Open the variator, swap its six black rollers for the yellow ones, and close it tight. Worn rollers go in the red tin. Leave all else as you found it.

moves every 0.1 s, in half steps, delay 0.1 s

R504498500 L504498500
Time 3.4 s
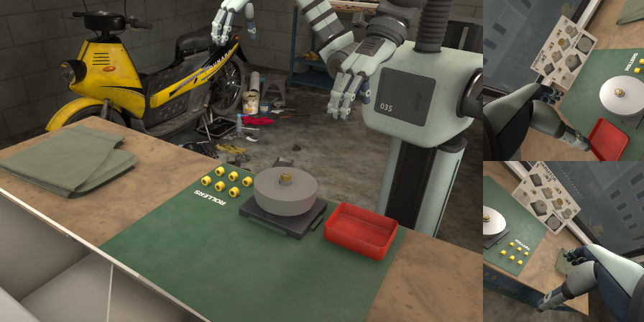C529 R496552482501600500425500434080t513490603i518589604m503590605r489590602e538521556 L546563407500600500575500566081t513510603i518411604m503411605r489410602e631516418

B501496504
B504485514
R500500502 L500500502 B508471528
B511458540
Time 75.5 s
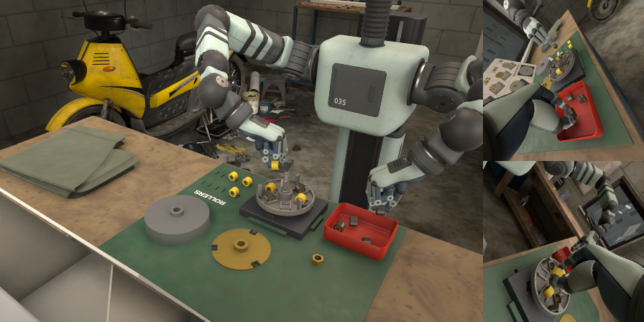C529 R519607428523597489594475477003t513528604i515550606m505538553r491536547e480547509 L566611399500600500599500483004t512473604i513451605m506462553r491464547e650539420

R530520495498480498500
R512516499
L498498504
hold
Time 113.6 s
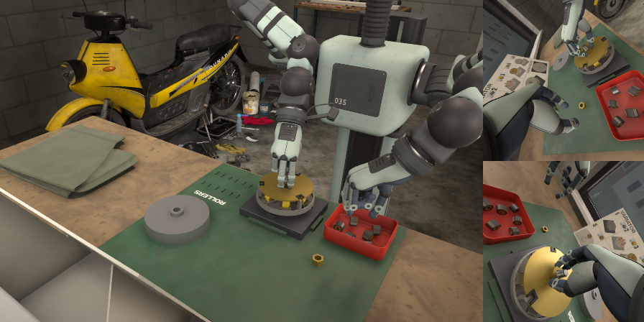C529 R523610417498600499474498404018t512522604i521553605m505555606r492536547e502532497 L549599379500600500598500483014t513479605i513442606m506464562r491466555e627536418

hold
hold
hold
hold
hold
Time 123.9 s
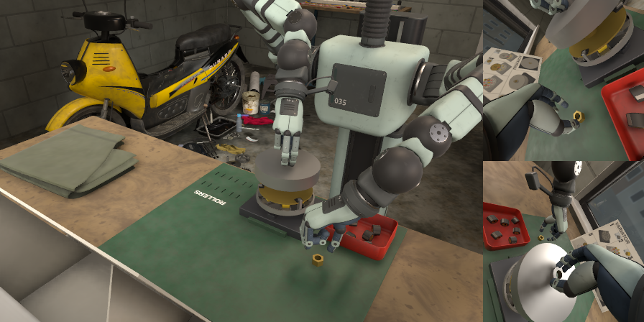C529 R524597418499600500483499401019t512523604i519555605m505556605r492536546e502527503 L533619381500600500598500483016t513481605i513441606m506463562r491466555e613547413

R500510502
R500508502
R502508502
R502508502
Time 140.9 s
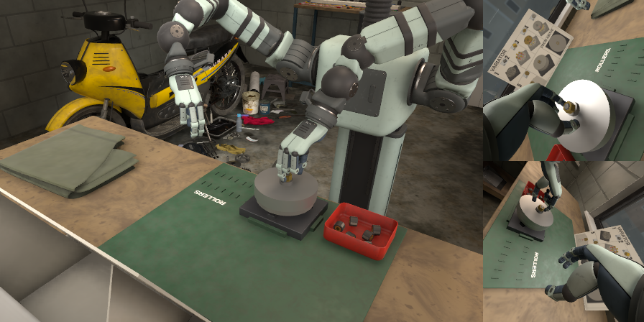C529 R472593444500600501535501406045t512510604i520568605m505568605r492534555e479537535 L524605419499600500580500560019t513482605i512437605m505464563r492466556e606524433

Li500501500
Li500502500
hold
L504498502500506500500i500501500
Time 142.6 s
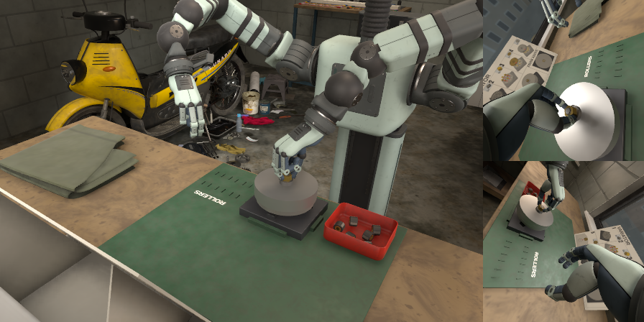C529 R471593445500600501534501406045t512510604i520568605m505568605r492534555e479537535 L522605418500600500595500532004t513472604i513448605m505464560r492466553e610527428

L502498502500502500500r500500498
Lm500500497r500500498
Lt504468482i507533481r500500498
Lt504469484i507531483m500500497r500500498
L502498502500502502500t503471485i506530484r500499498
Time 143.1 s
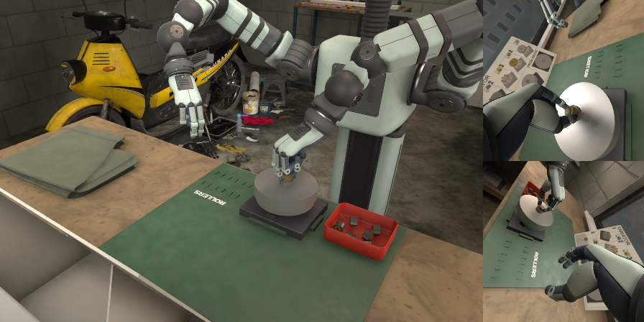C529 R471593445500600501535501406045t512510604i520568605m505568605r492534555e479537535 L522605418500600500595500532004t513472604i513448605m505463556r492466551e610527428

L502498502500524502500t503471486i506530485m500500498r500499498
L502498502500550500500t503472486i506529485m500499498
L502498500498564500500r500499498e513528471
L504498500498566500500t504473487i506528486
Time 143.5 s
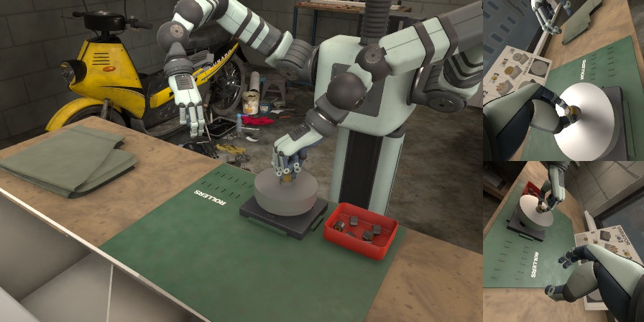C529 R471593445500600501535501406045t512510604i520568605m505568605r492534555e479537535 L522605418500600500599500515005t513472604i513447605m505463554r492465548e612529425

L504498502500566500500t503474488r500499499
L504498502500564500500
L504498502500552500500r500499500
L504498502500540500500
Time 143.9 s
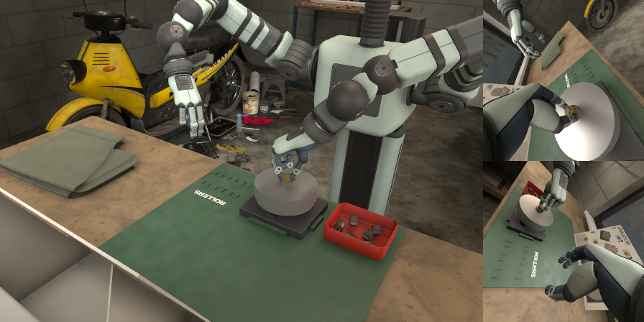C529 R471593444500600501534501406045t512510604i520568605m505568605r492534555e479537535 L522605418500600500595500468005t515472604i513447605m505462553r491464547e612534421

L506498504500534500500t500473487i506530485
L506498504500534500500t499472486i506531484
L506498504500532500500t500471485i507532483
L506498504500532500500t499471486
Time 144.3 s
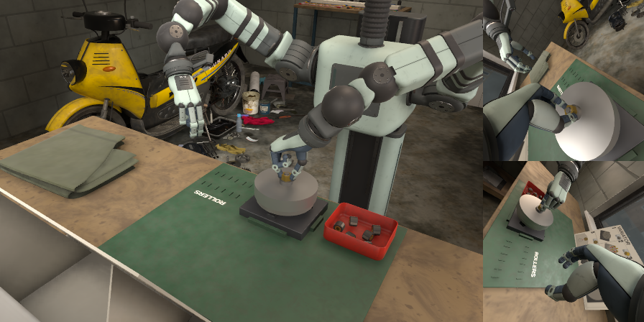C529 R471593444500600501534501406045t512510604i520568605m505568605r492534555e479537535 L522605418499600500583500443005t516472604i513447605m505462553r491464547e608536421

L506498504500532498500t499472486
L506498504500530498500t498472486i507532483
L508498504500520498500t497473487i506531484
hold
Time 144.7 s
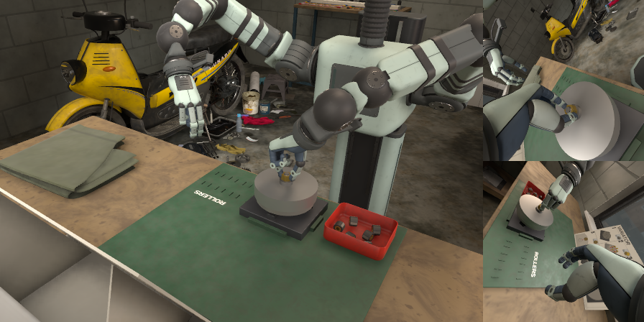C529 R471593444500600501534501406045t512510604i520568605m505568605r492534555e479537535 L521605418499600500568500426004t517471604i513447605m505462553r491464547e604538421

hold
L506498502500500500500t495475488
hold
hold
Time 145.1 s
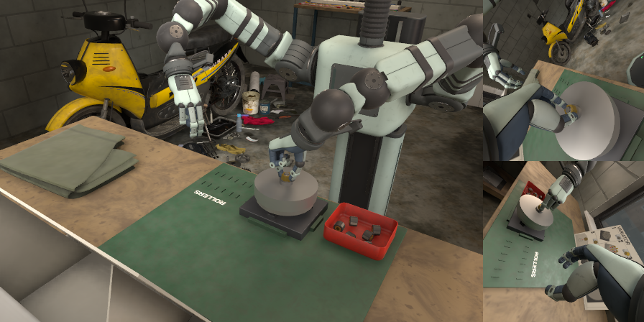C529 R471593445500600501534501406045t512510604i520568605m505568605r492534555e479537535 L521605418499600500565500424004t517471604i513447605m505462553r491464547e603538421

hold
L506498504500494498500t496478490i505527487
L508498504500488498500t497490497i502512496
L508498504500484498500t501500500i500499500
L508500504502482500500t501501500
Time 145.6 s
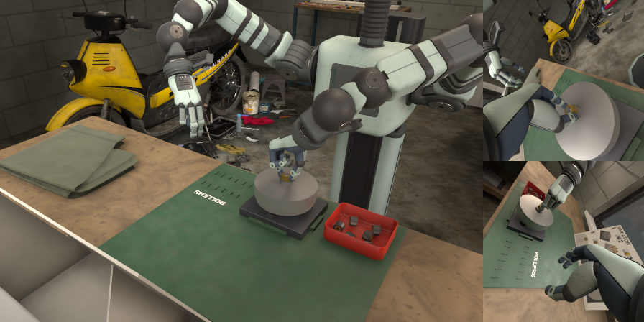C529 R471593444500600501535501406045t512510604i520568605m505568605r492534555e479537535 L522605418499600499568500427005t517472604i513446605m505462553r491464547e604538421

L506500504502482500500t501501500
L504498502500482500500i500501500
L502498500500482498500t500502500i500499500
L502496500500482500500t499507500i500495499m500500502r500501502
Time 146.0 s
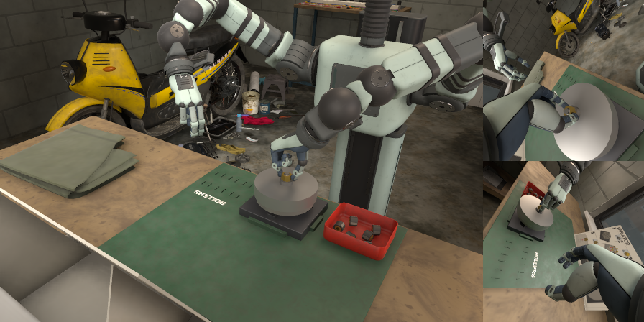C529 R472593445500600500535501406045t512510604i520568605m505568605r492534555e479537535 L522605419499600500576500436008t518473604i512443606m505462553r491464547e607537421

L502484500t497510500i500491499r500502505
L506466500500496500500t496503501i500499500m500501506r500502505
L516446493500494500500t496503500i500499500m500501506r500501505
L533438484500488500500t498505500i501498500m500501506r500501504
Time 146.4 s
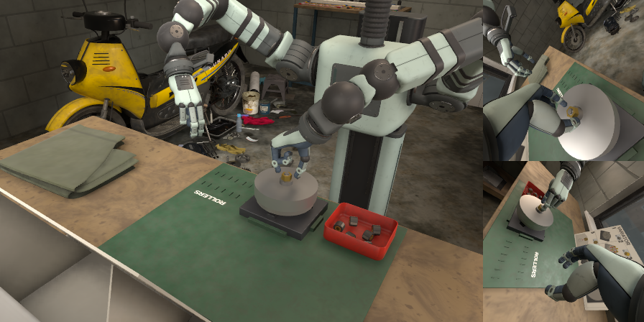C529 R471593444500600501535501406045t512510604i520568605m505568605r492534555e479537535 L522602418500600500582500442018t515481604i512437605m505463555r492465551e609535422

L566448467500478500500t499509500i500493500m500500504
L598466453500470500500t499511500i500490500m500500502r500500502
L613476443500464500500t500511500i500490500m500500501r500500501
L615480442502464500500t500507500i500494500e602496507
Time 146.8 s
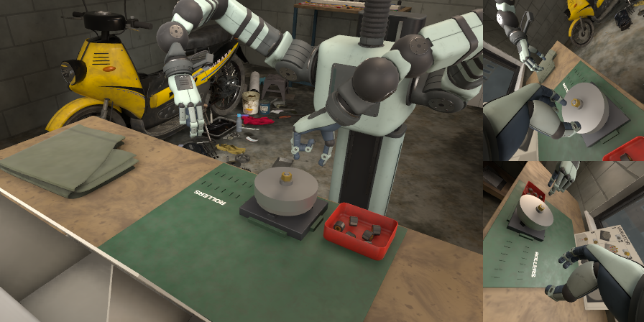C529 R471593445500600500535501406045t512510604i520568605m505568605r492534555e479537535 L535592412500600500589500455026t513487604i512433605m505464562r492466555e623529423

L609482445502466498500e595502510
L600482451500470498500e579504512
L576486462500480498500
L551490476
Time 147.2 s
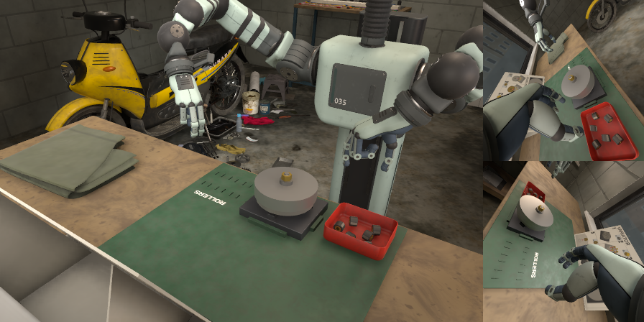C529 R472593444500600501535501406045t512510604i520568605m505568605r492534555e479537535 L557588400500600500598500478036t513494604i513427605m505464562r492466555e644529426

L525496487500498498500
hold
L502498502
hold
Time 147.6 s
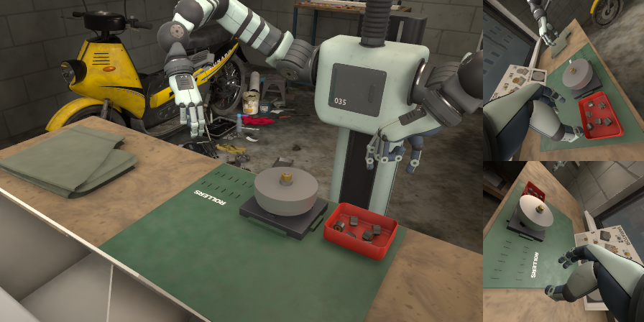C529 R472593444500600501534501406045t512510604i520568605m505568605r492534555e479537535 L564587396500600500598500482036t513494604i513427605m505464562r492466555e648529427

hold
hold
hold
hold
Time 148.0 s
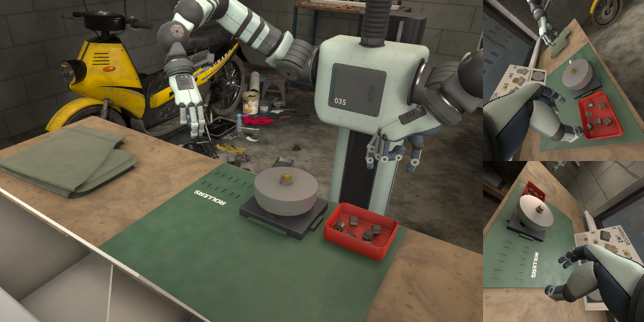C529 R472593444499600501535501406045t512510604i520568605m505568605r492534555e479537535 L564586396500600500598500482036t513494604i513427605m505464562r492466555e648529427

hold
hold
hold
hold
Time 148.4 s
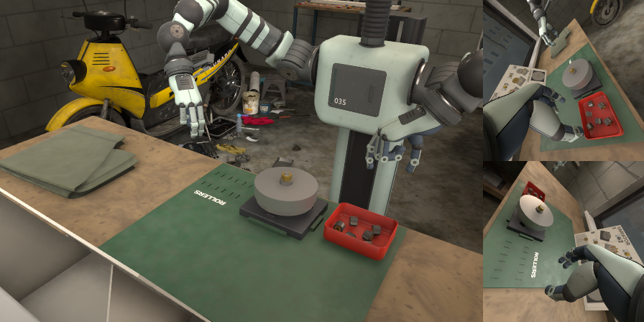C529 R472593444500600501534501406045t512510604i520568605m505568605r492534555e479537535 L564586396500600500598500482036t513494604i513427605m505464562r492466555e648529427

hold
hold
hold
hold
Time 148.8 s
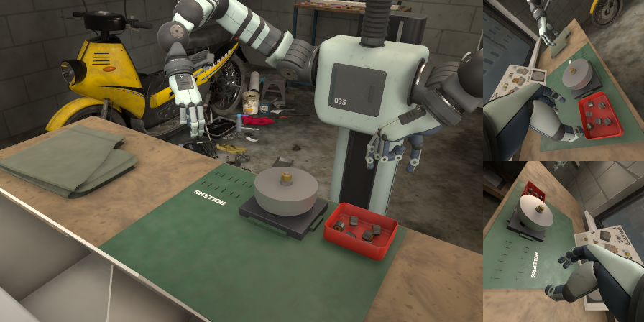C529 R472593444500600501534501406045t512510604i520568605m505568605r492534555e479537535 L564586396500600500598500482036t513494604i513427605m505464562r492466555e648529427

done
